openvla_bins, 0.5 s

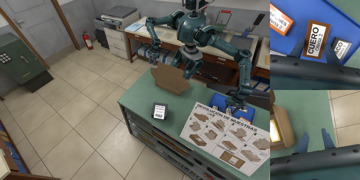R 172 -270 1242, -12 82 56, -79 -43 45, 36. L 722 164 937, 1 76 64, -92 -24 30, 54. Base. Camera 1786, -10 -64 -76

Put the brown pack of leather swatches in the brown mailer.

128 128 128 128 128 128 84 68 63 140 131 137 139 120 128 128 128
